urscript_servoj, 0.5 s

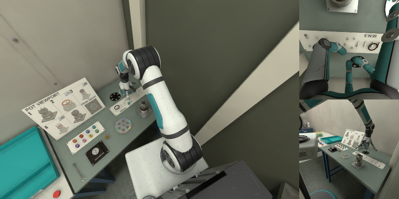R joints -7 46 87 0 47 -53, 658 72 131, -1 0 -100, 51 86 -1, 25, tips 0 -24 132, 113 -37 129, 11 15 133, -11 15 133, -111 -36 131. Torso joints 807. Camera 11 158 885, 55 -24 -80, -40 -92 0
servoj([-0.1178, 0.8015, 1.5222, -0.0006, 0.8249, -0.9185])
rq_move(215)
set_thumb([0.000, -0.024, 0.132])
set_index([0.113, -0.037, 0.129])
set_middle([0.011, 0.015, 0.133])
set_ring([-0.011, 0.015, 0.133])
set_little([-0.111, -0.036, 0.131])
set_torso([0.807])

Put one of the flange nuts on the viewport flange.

servoj([-0.1486, 1.0454, 1.2966, -0.0022, 0.8023, -0.6286])
rq_move(228)
set_thumb([0.000, -0.017, 0.132])
set_index([0.112, -0.036, 0.129])
set_middle([0.009, 0.012, 0.132])
set_ring([-0.009, 0.013, 0.132])
set_little([-0.113, -0.036, 0.129])
